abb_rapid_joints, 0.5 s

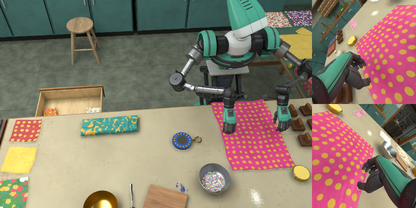R joints 62 45 -54 113 38 -87 56, 541 -147 911, -1 0 -100, 100 -4 0, 42, tips 15 19 124, 21 75 125, 4 76 125, -12 76 122, -28 78 109. L joints 75 47 -68 109 45 -80 55, 556 139 913, 0 3 -100, -100 5 1, 42, tips 15 -18 124, 21 -75 125, 4 -76 125, -13 -76 121, -28 -77 109. Torso joints 225. Base. Camera 1502 -713 2270, -66 9 -75, 12 99 1
T_ROB_R: MoveAbsJ [62.4,44.7,-54.5,113.3,38.3,-87.0,56.2], vmax, fine, tool0;
T_ROB_R: g_MoveTo 41.8;
T_ROB_R: Set_thumb [14.9,18.7,124.3];
T_ROB_R: Set_index [21.0,75.4,125.2];
T_ROB_R: Set_middle [4.0,75.5,125.5];
T_ROB_R: Set_ring [-12.5,76.0,121.6];
T_ROB_R: Set_little [-27.8,77.7,109.0];
T_ROB_L: MoveAbsJ [74.6,46.6,-67.7,109.4,44.9,-79.7,55.4], vmax, fine, tool0;
T_ROB_L: g_MoveTo 42.3;
T_ROB_L: Set_thumb [15.0,-18.2,124.0];
T_ROB_L: Set_index [20.8,-75.4,125.4];
T_ROB_L: Set_middle [4.0,-75.6,125.2];
T_ROB_L: Set_ring [-12.7,-76.2,121.2];
T_ROB_L: Set_little [-27.6,-77.5,109.3];
Set_torso [224.6];
Set_base [0.0,0.0,0.0];

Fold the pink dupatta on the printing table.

T_ROB_R: MoveAbsJ [58.9,45.0,-56.0,112.4,34.9,-83.3,57.3], vmax, fine, tool0;
T_ROB_R: g_MoveTo 42.0;
T_ROB_R: Set_thumb [15.1,18.6,124.3];
T_ROB_R: Set_middle [4.0,75.6,125.4];
T_ROB_R: Set_ring [-12.5,76.0,121.5];
T_ROB_R: Set_little [-27.8,77.9,109.0];
T_ROB_L: MoveAbsJ [71.4,46.3,-69.2,108.3,41.5,-76.4,55.9], vmax, fine, tool0;
T_ROB_L: g_MoveTo 42.5;
T_ROB_L: Set_thumb [15.1,-18.1,124.0];
T_ROB_L: Set_index [20.7,-75.5,125.4];
T_ROB_L: Set_middle [4.0,-75.7,125.2];
T_ROB_L: Set_ring [-12.6,-76.2,121.2];
T_ROB_L: Set_little [-27.5,-77.7,109.3];
Set_base [0.0,0.1,0.0];
